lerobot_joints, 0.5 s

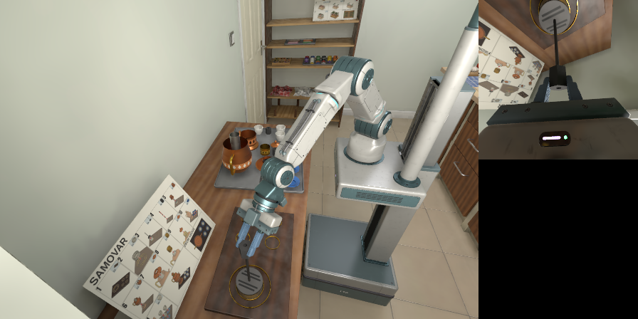R joints -57 40 0 84 14 15 -18, 437 623 241, 29 58 -76, -90 45 0, 31. Torso joints 565. Camera 304 965 827, 27 -75 -61, -96 -28 -8
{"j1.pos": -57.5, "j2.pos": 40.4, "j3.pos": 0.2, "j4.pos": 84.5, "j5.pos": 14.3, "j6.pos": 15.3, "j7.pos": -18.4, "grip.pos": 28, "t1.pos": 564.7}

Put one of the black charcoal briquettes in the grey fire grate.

{"j1.pos": -55.1, "j2.pos": 46.6, "j3.pos": 3.8, "j4.pos": 86.6, "j5.pos": 14.2, "j6.pos": 6.8, "j7.pos": -20.3, "grip.pos": 0, "t1.pos": 564.6}
